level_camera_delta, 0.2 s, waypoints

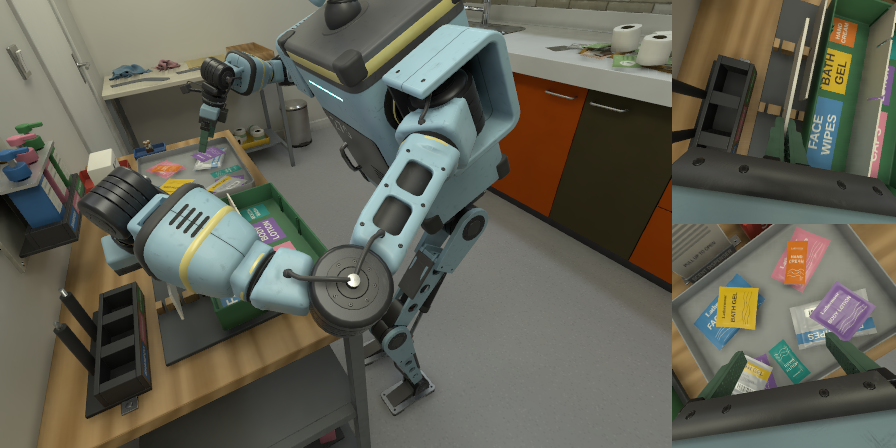R -440 418 1059, -42 91 -4, -8 1 100, 110. L -338 413 467, -21 90 38, 88 0 48, 3. Base. Camera 1352, -5 59 81, 100 9 0

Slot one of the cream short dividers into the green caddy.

R500500500 L508478512500487500497 B500500500
